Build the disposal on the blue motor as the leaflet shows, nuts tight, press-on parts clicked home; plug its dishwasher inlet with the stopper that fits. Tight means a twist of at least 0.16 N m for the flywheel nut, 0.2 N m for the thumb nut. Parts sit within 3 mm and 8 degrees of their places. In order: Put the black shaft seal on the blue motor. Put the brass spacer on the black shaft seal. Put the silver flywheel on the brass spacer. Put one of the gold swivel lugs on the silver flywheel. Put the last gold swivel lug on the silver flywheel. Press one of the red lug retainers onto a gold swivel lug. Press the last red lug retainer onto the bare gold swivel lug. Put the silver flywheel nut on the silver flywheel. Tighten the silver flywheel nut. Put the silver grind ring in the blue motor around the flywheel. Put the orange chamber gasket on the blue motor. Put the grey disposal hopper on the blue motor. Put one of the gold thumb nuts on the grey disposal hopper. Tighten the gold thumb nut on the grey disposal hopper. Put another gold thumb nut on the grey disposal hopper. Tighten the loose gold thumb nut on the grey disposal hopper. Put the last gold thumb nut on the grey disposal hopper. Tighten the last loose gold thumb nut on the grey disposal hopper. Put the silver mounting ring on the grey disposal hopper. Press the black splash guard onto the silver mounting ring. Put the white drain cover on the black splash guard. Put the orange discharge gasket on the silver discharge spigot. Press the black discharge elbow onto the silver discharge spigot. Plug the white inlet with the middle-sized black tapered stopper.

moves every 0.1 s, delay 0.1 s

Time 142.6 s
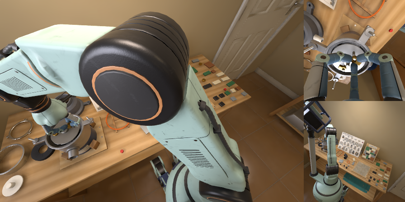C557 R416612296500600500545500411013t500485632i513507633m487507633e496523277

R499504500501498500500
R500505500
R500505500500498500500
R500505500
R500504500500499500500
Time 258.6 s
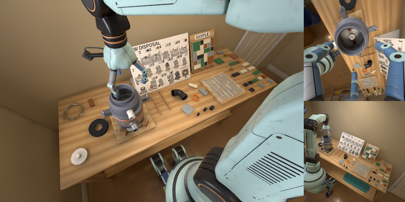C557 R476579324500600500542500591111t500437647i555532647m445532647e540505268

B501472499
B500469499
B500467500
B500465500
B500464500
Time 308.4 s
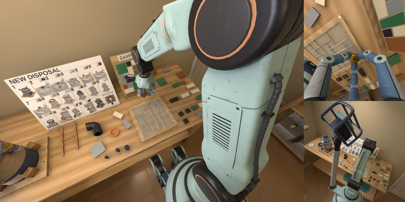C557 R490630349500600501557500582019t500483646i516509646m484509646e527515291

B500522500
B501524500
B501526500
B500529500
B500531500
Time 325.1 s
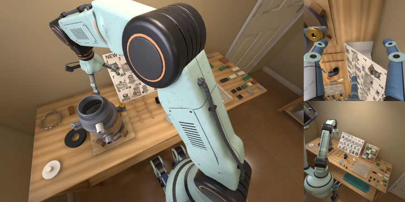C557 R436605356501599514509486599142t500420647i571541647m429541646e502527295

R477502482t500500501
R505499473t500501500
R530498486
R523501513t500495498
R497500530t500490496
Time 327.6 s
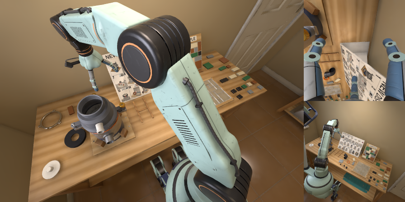C557 R432606359501599513509487599142t500417646i571541647m429541646e499532297

R530498486
R524501513
R497500530500498500500t500489497
R477502512t500497499
R477502481
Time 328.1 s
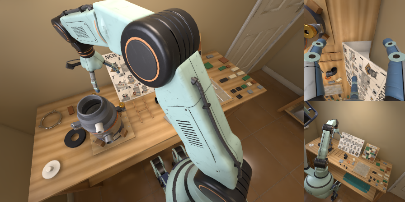C557 R434605360500599514509486599142t500418646i571541647m429541646e500530298

R505499473
R530499486
R524502513
R497500530t500490497
R477501512t500497499
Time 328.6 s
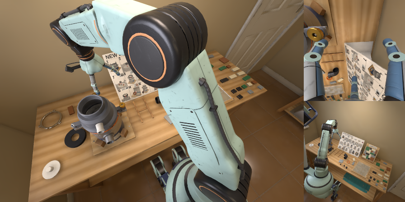C557 R436605356500599515509486599142t500420647i571541647m429541646e503527295

R477502482
R505499474t500501500
R530498487
R524501513
R497500529t500490497
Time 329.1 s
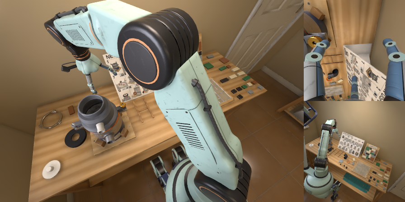C557 R435605353501599515509485598142t500426649i571541647m429541646e503527294

R477502511t500497499
R477502482
R505499474t500501500
R530499487
R524502513
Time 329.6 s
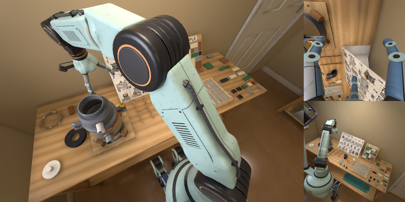C557 R431605354500599515509485598142t500423648i571541647m429541646e501529295

R497500529t500490497
R477501511t500497499
R478502482t500499500
R506499474
R530499486
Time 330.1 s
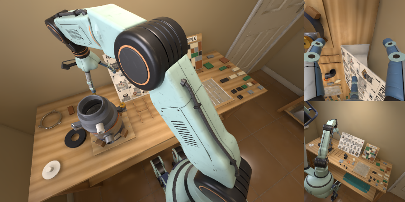C557 R430606356501599514508486599142t500417646i571541647m429541646e499532296

R523502513
R496500530t500490497
R477501511t500497499
R478502482t500499500
R505499474t500501500
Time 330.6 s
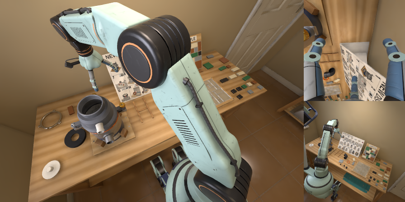C557 R432606359501599514508486599142t500417646i571541647m429541646e499532297

R530499486
R524501513
R496500530t500490496
R477502511t500497499
R477502482
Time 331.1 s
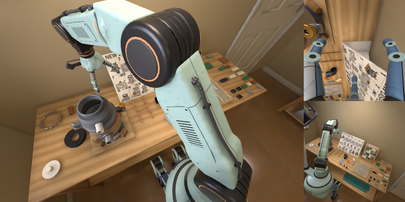C557 R434605360500599514508486599142t500418646i571541647m429541646e500530298

R505499473t500501501
R530499486
R524502513
R497500530t500490496
R477501511t500497498
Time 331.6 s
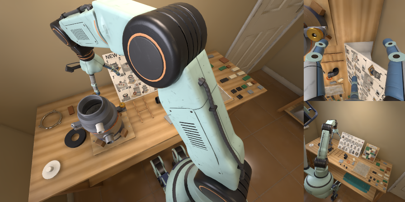C557 R436606356500599515509486599142t500420648i571541647m429541646e503527295

R477502482t500499499
R505499474t500501500
R530499486
R519501509t500495499
R490500525t500490497
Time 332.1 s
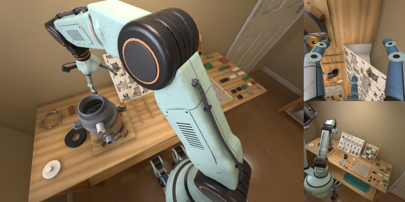C557 R435606353501599515509485598142t500426649i571541647m429541646e504527294

R480502519t500497499
R488502503
R497499496
hold
hold
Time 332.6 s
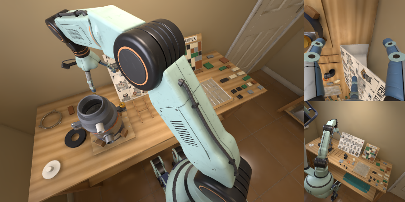C557 R430606359501599514508486599142t500417646i571541647m429541646e498533298

Rt500501500
R499499498
R495499490
R495500483499501500500
R515500483
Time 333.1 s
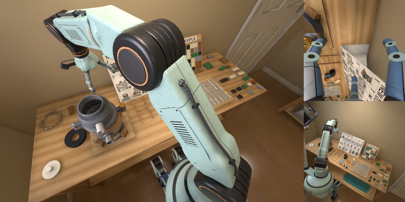C557 R429606357501599514508486599142t500418646i571541647m429541646e498533297

R532499491500500500500
R524501513t500495499
R497500529t500490497
R476502512t500497499
R476502482
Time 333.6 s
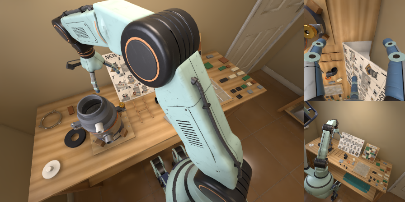C557 R434605359501599514509486599142t500418646i571541647m429541646e500530298

R505499473
R531498486
R524501513t500496499
R498499530t500489497
R477502512t500497499
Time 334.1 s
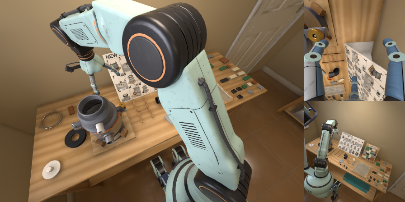C557 R436606355501599514510486599142t500420647i571541647m429541646e503527295

R476502483
R505499473
R530498486
R521501510t500497499
R503502525t500491497
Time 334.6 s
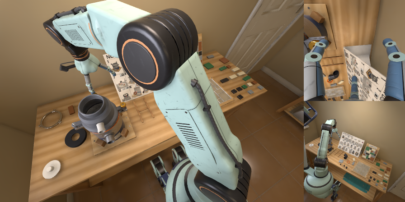C557 R433605353499599515514485598142t500426649i571541647m429541646e504527294

R488500522
R491503509t500499500
hold
hold
R497500499
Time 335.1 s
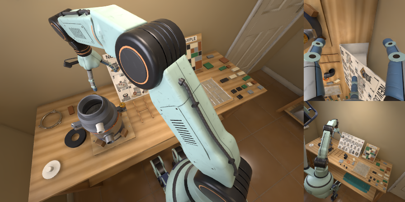C557 R432606361501599513509486599142t500417646i571541647m429541646e498533299

R492500497
R489500487
R490500479
R498499483
R508500491
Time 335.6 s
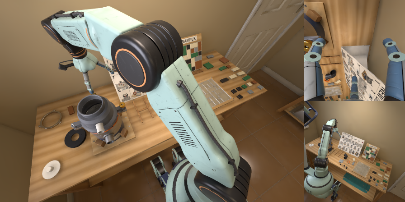C557 R428606356501599514509486599142t500417647i571541647m429541646e497533297

R513500496500500500500
R515500496
R518500496t500498499
R520501496
R519501496t500495498
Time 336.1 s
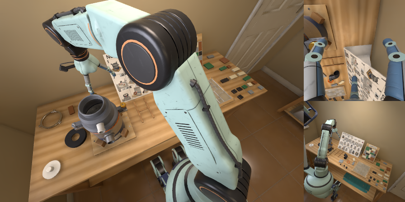C557 R432605353499599514514486598142t500421648i571541647m429541646e503528294

hold
R516501497t500494497
Rt500493497
Rt500493497
R516500497t500493497
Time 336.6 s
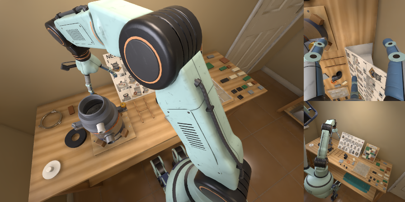C557 R433605353499599515519486597142t500421647i571541647m429541646e504527293

R517500498t500492497
R517500498
R517500497t500493497
hold
Rt500494497
R514500497
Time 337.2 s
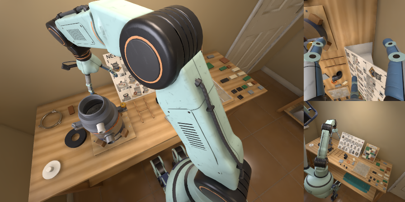C557 R434606353499599515521485597142t500418647i571541647m429541646e504527293

R506499500
R499499505
R499499514
R503499520t500498499
R503500515t500503501
